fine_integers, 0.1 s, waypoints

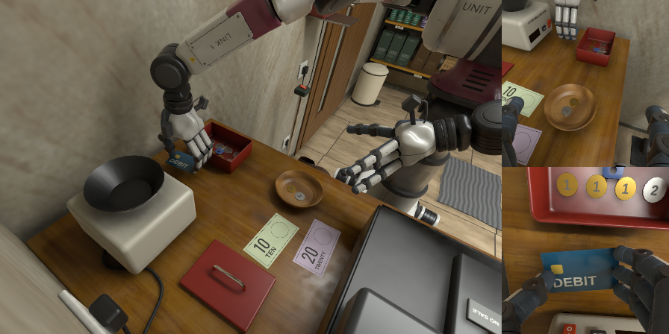R 551 -511 53, 1 0 -100, -17 99 0, 62, tips 0 -42 145, 23 38 147, 0 38 147, -23 38 147. L 390 -168 163, 23 -83 -50, -96 -27 -1, 126, tips 0 76 145, 23 -103 129, 0 -74 147, -23 -103 129. Camera 876 -125 517, -61 -36 -71, -57 82 7
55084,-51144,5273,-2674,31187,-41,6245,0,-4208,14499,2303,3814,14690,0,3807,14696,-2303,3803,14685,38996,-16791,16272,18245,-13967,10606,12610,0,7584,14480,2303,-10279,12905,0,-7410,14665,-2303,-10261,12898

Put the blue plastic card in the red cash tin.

49523,-50118,10273,-1431,31366,-36,4781,0,-3583,14435,2303,3454,14667,0,3445,14675,-2303,3437,14681,39008,-16895,16186,18259,-13986,10423,12610,0,7597,14472,2303,-10198,13014,0,-7335,14644,-2303,-10296,12862
